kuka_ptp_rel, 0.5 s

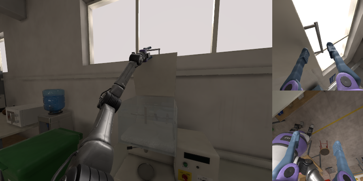R joints 156 38 -125 88 -42 105 -139, 409 -260 1383, 0 0 -100, 0 -100 0, 100. L joints 139 66 -84 56 -131 29 -78, 494 719 1716, 78 44 44, -35 -29 89, 55. Torso joints 315. Camera 79 83 1471, 42 90 -8, 91 -42 0

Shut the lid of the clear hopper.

R: PTP_REL {A1 0.01, A2 -0.07, A3 0.02, A4 -0.14, A5 0.03, A6 0.10, A7 -0.04}
L: PTP_REL {A1 0.72, A2 -0.46, A3 0.27, A4 -1.02, A5 0.84, A6 -0.90, A7 -3.95}
